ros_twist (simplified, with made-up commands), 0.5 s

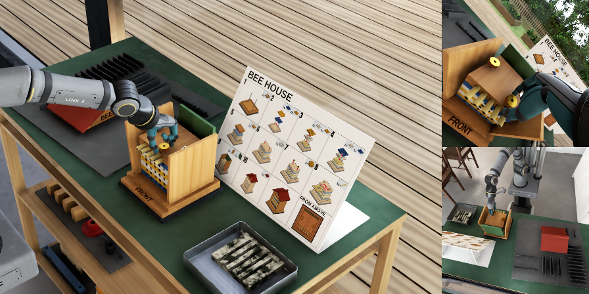R 537 -99 169, 0 0 -100, 100 1 0, 19, tips 13 17 104, 13 62 106, 5 36 62. Base. Camera -164 -1167 1131, 51 61 -60, 78 -63 1

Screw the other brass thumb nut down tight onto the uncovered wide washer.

twist: {linear: {x: 0.000, y: 0.000, z: 0.000}, angular: {x: 0.00, y: 0.00, z: 0.00}}
gripper: {position: 0.008}
thumb: {thumb_x: 0.000, thumb_y: 0.009, thumb_z: 0.000}
index: {index_x: 0.000, index_y: -0.017, index_z: 0.000}
middle: {middle_x: 0.000, middle_y: 0.000, middle_z: 0.000}
cmd_vel: {linear: {x: 0.000, y: 0.000}, angular: {z: 0.000}}
